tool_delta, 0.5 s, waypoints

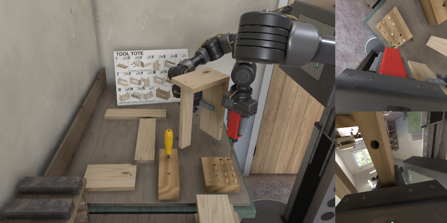R 199 548 971, 61 0 -79, 79 0 61, 18. L 242 513 763, 2 100 1, -63 0 77, 42. Base. Camera 741, 0 51 86, 100 -1 0

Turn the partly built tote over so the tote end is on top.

R498536505489499499482 L499500500500500500490 B500500500
